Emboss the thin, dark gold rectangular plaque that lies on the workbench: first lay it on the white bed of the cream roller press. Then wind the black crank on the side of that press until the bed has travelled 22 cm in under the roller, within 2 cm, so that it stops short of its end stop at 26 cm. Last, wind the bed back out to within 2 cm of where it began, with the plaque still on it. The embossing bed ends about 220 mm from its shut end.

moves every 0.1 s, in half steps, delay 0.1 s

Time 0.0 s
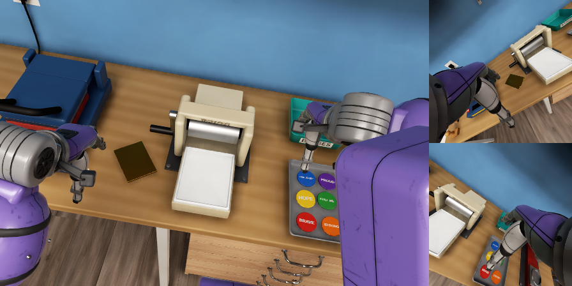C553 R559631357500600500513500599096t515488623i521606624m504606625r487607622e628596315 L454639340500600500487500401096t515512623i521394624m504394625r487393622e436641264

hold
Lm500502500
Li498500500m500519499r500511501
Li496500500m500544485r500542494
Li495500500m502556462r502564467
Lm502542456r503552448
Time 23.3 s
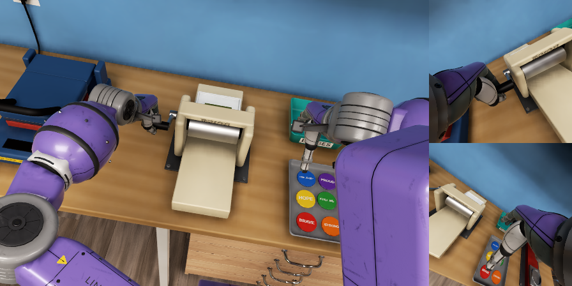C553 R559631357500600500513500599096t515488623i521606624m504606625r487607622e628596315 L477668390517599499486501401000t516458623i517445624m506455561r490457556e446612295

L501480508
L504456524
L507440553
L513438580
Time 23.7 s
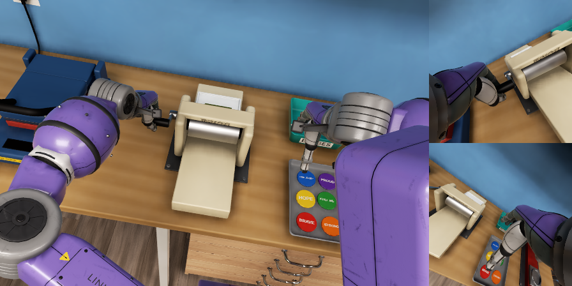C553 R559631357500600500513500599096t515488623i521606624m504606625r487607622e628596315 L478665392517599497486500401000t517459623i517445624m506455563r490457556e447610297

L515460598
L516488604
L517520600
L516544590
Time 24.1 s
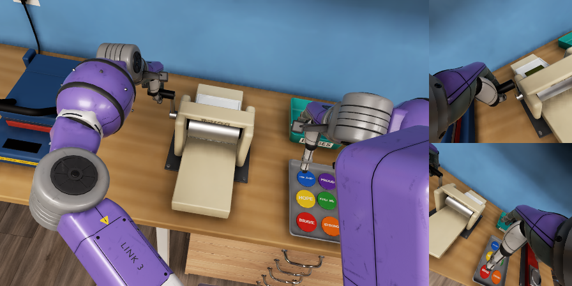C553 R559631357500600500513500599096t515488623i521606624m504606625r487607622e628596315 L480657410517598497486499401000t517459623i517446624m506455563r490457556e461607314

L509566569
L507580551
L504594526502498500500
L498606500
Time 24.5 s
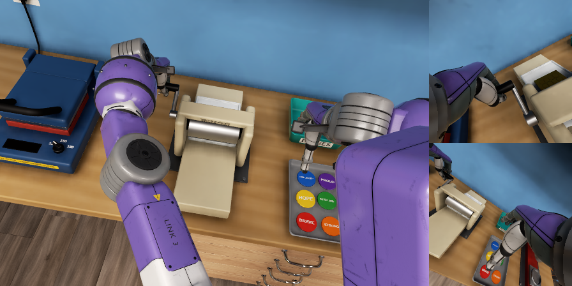C553 R559631357500600500513500599096t515488623i521606624m504606625r487607622e628596315 L482669425517598497486500401000t517460623i517447623m506454562r490457556e480620329

L491606473t502486494i501507497
L487590449t502487495i501509497
L483572426
L481548408
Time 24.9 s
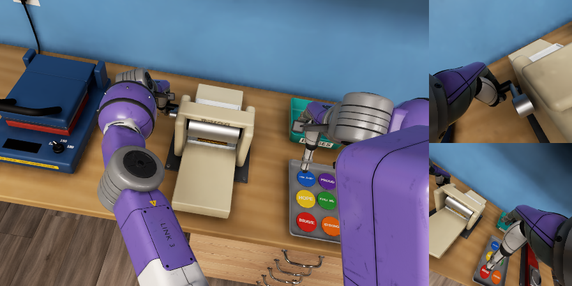C553 R559631357500600500513500599096t515488623i521606624m504606625r487607622e628596315 L482689421517599498486500401000t517459623i517446623m506454563r490457556e473627326

L478524393
L478492389
L482462396
L486434410e440458414
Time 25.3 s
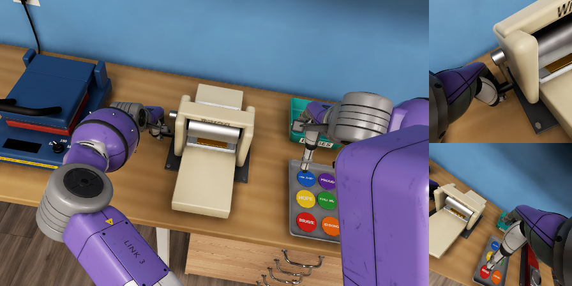C553 R559631357500600500513500599096t515488623i521606624m504606625r487607622e628596315 L479694402516599498486500401000t517458623i516444624m506454563r490457556e455619311

L490414435t500489496i502512495
L496400461
L499396490
L504396520
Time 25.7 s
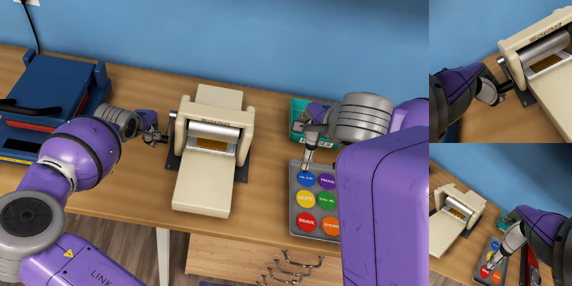C553 R559631357500600500513500599096t515488623i521606624m504606625r487607622e628596315 L477678389517599499486501401000t517459623i516445624m506454563r490457556e446612296

L508408547
L511422573
L512448588
L515474600
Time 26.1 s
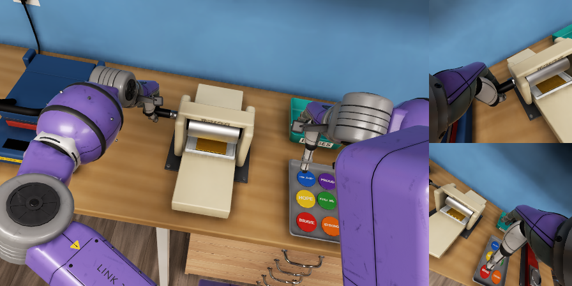C553 R559631357500600500513500599096t515488623i521606624m504606625r487607622e628596315 L478660397517598497486500401000t517459623i516445624m506455563r490457556e452606302

L516504602
L515532598
L512554582
L508574561t501486495i501508497
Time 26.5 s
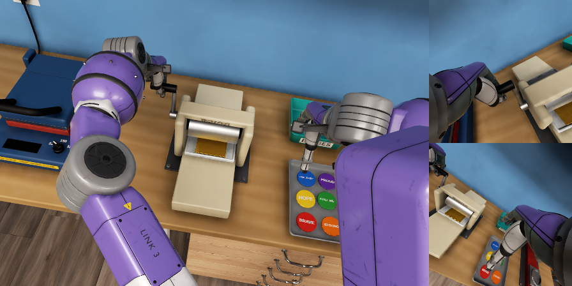C553 R559631357500600500513500599096t515488623i521606624m504606625r487607622e628596315 L481660417518598497486499401000t516460623i517447623m506455563r490457556e469610321

L504586539
L499598512
L495608489
L488600461
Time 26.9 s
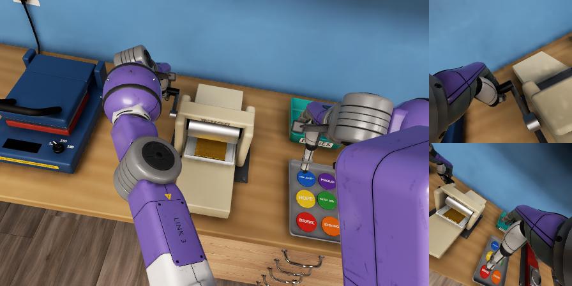C553 R559631357500600500513500599096t515488623i521606624m504606625r487607622e628596315 L483676426518598498486500401000t516459623i517446623m506454562r490457556e482624331

L484584438
L482560418
L479540400i502511496
L478508393
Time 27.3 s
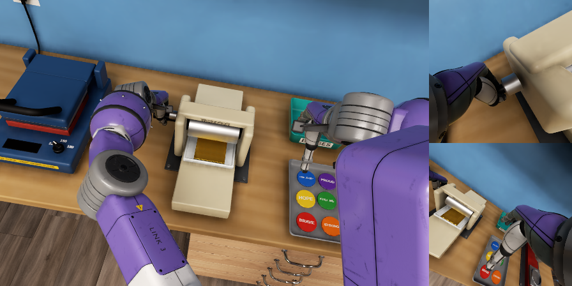C553 R559631357500600500513500599096t515488623i521606624m504606625r487607622e628596315 L481693415517599498486500401000t516458623i516445624m506454563r490457556e467624322

L480480392
L484460412
L490452439e460468440
L495466467e479482466
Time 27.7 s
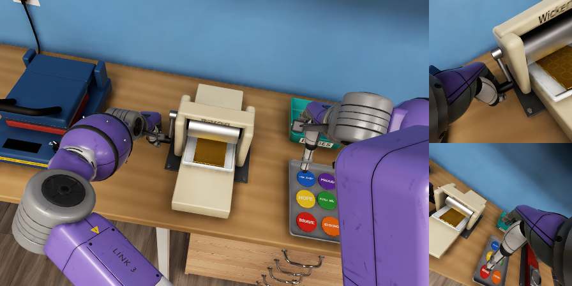C553 R559631357500600500513500599096t515488623i521606624m504606625r487607622e628596315 L478691396517599498486501401000t516458623i517445624m506454563r490457556e452615306

Le491492485
L498494496
hold
L498496496
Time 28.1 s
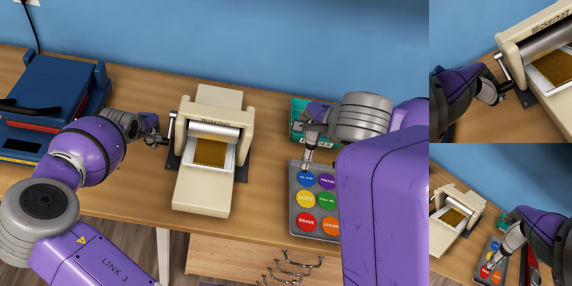C553 R559631357500600500513500599096t515488623i521606624m504606625r487607622e628596315 L478687392517599498486500401000t516458623i517444624m506454563r490457556e449612301

L497478488
L496454476
L496424480
L499404492
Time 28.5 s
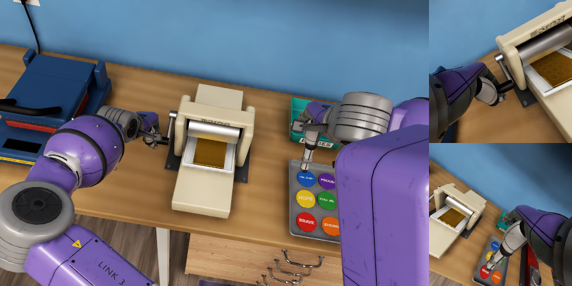C553 R559631357500600500513500599096t515488623i521606624m504606625r487607622e628596315 L478683390517599498486500401000t516458623i517444624m506454563r490457556e448611298

L502400518
L508404547
L509424571
L514444590
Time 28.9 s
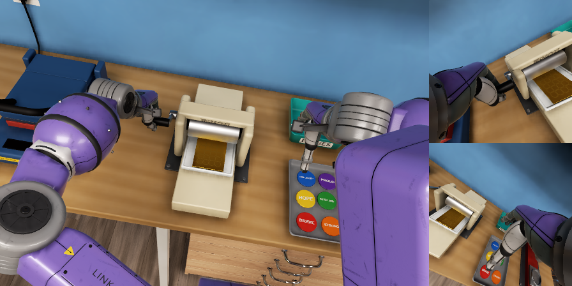C553 R559631357500600500513500599096t515488623i521606624m504606625r487607622e628596315 L478664393517598497486500401000t516458623i516444624m506454563r490457556e449605298

L515474598
L516502602t501489496i502513495
L515530594
L512552584
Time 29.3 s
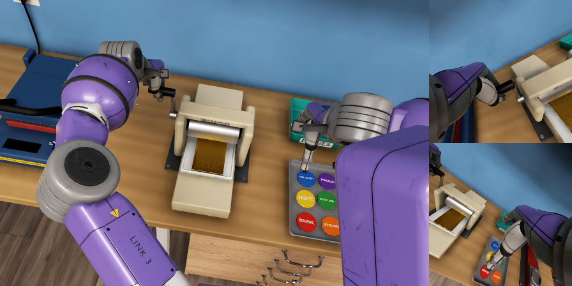C553 R559631357500600500513500599096t515488623i521606624m504606625r487607622e628596315 L480658412517598497486499401000t516459623i517446624m506455563r490457556e464606316

L510574563t502486494i502509496
L506594543
L501604514
L495604487
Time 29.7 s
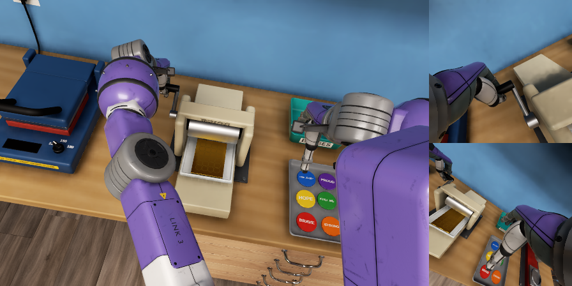C553 R559631357500600500513500599096t515488623i521606624m504606625r487607622e628596315 L483671425518598498486500401000t516460623i517447623m506454562r490457556e482621330

L489596463
L486580438
L482564416502498500500
L479538400t501488496i501511496e399466424
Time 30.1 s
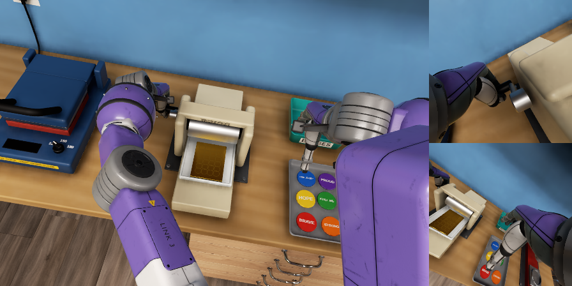C553 R559631357500600500513500599096t515488623i521606624m504606625r487607622e628596315 L482690420517599498486500401000t517459622i517446623m506454563r490457556e472625325

Re500500500 L480510392e409462417
L480478392
L483450400
L489426421
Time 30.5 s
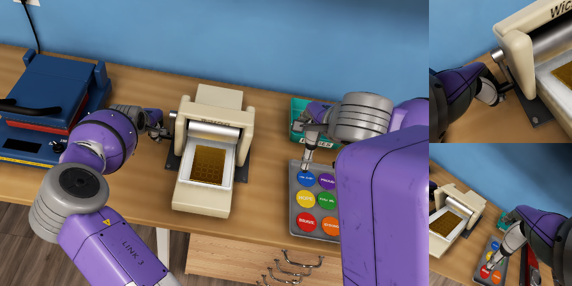C553 R559631357500600500513500599096t515488623i521606624m504606625r487607622e628596315 L479693400516599498487501401000t517459623i516445624m506454563r490457556e454617309

L493410445
L498396474
L502396502
L507402531
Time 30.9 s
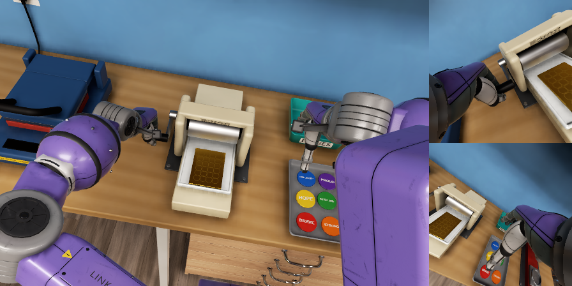C553 R559631357500600500513500599096t515488623i521606624m504606625r487607622e628596315 L477676389517599499487501401000t516459623i516445624m506454563r490457556e446610295

L509412557
L513434580
L513456596
L516486604
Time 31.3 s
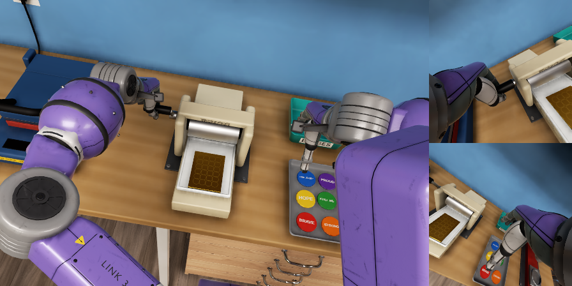C553 R559631357500600500513500599096t515488623i521606624m504606625r487607622e628596315 L479659399517599498487500401000t516459623i516445624m506455563r490457556e453604303

L516514602
L514540588
L511562573
L507584553
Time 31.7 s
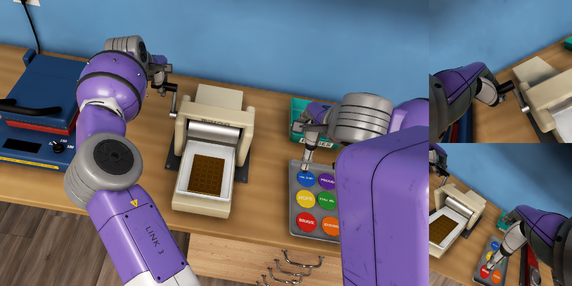C553 R559631357500600500513500599096t515488623i521606624m504606625r487607622e628596315 L482661419518598497486500401000t516460623i517447623m506455563r490457556e471610322

L503600532i502508497
L496606502t502486495
L492604477t502486495
L485584448i501510496
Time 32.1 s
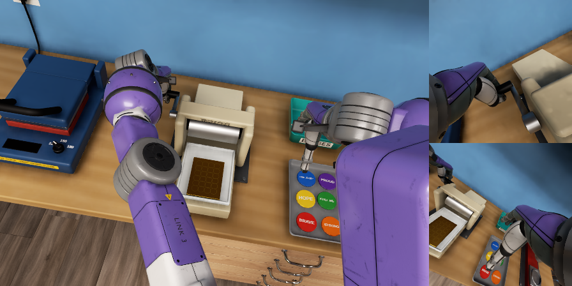C553 R559631357500600500513500599096t515488623i521606624m504606625r487607622e628596315 L483679426518598498486500401000t516459623i518447624m506454562r490457556e481625330

L483572428
L481548422
L485524426t501488496
L489510449i502513495
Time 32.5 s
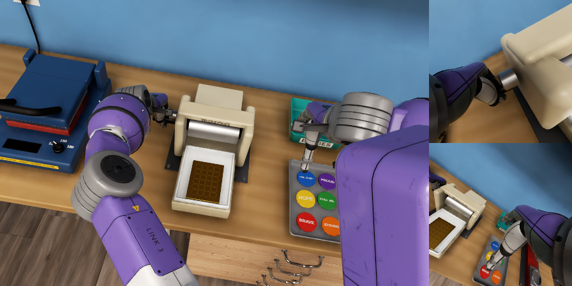C553 R559631357500600500513500599096t515488623i521606624m504606625r487607622e628596315 L481693414517599498486500401000t517459623i517445624m506454563r490457556e466623321

hold
L495498491
hold
hold
